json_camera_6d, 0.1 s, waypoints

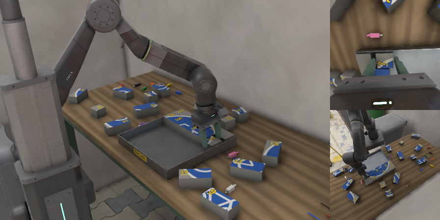R 161 101 1273, 18 85 50, -79 42 -45, 53. Camera 1555, -7 -90 -43
{"arm": {"position": [0.161, 0.101, 1.273], "rotation": [0.593, 0.312, -0.743, -0.786, 0.424, -0.449], "gripper": 0.053}}

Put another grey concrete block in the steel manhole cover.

{"arm": {"position": [0.171, 0.093, 1.278], "rotation": [0.592, 0.309, -0.744, -0.765, 0.504, -0.400], "gripper": 0.053}}
